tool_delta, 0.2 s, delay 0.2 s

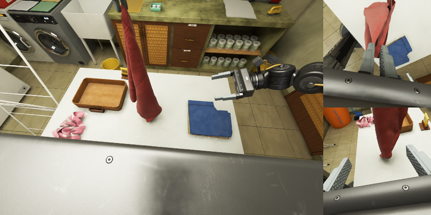R 232 405 313, -92 38 8, 8 0 100, 101. L -116 160 413, 0 100 0, 78 0 62, 11. Base. Head 5 62. Camera 815, 0 88 47, 100 0 0

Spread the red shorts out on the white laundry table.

R508502498500505501500 L498501486500499532494 B500500500 E500500
